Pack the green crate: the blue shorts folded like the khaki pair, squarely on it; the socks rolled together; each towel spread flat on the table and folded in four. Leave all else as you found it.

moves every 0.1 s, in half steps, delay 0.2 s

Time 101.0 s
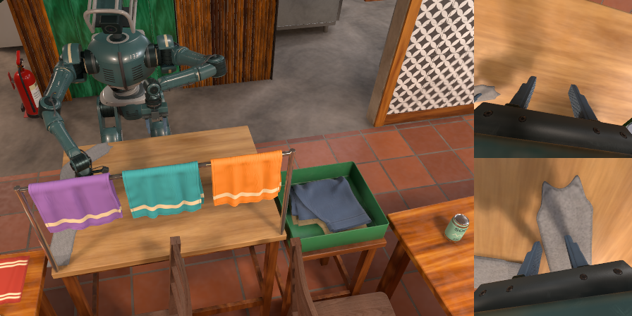C544 R357859552505600495568493427042e313783613 L420819622503599486598500522059e484763667

R500508500502500503496
R502506499
R503506498500500500491
R505506494499500498500
R505506494498500497493
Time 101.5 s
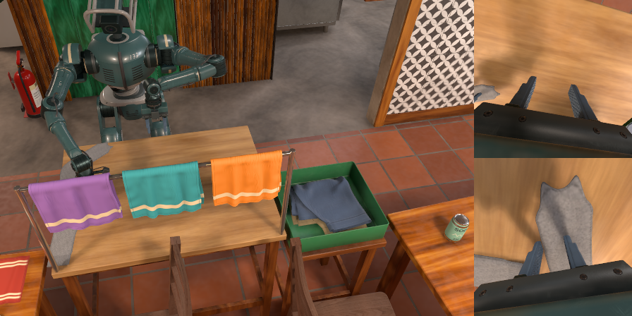C544 R357859552503600496568495427034e315784613 L420819622503599486598500522059e483763667

R505506494
R505504494499500498494
R505506494496500498500
R505506497496500498495
R504506495
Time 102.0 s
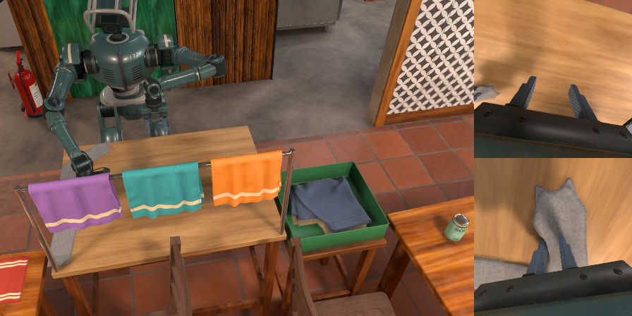C544 R359859550504600495568493427022e316784613 L420819622503599486598500522059e484763667

R505506494498500497494
R507504493495500496500
R504504495495500496497
R505506494494500495500
R504506495497500495497
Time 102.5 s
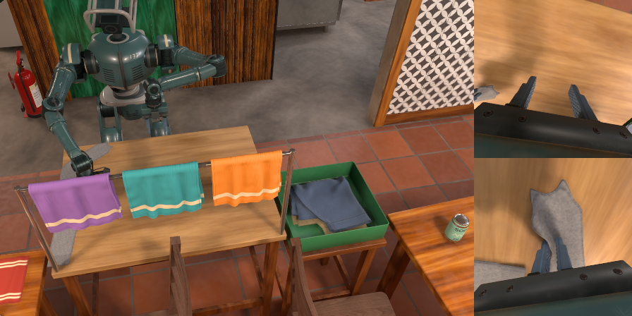C544 R360859549507599492567489427008e315784613 L420819622503599486598500522059e484763667

R504506495
hold
hold
hold
hold
hold
hold
hold
hold
hold
hold
hold
hold
hold
hold
R500506500
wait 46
R500492500
R498476501
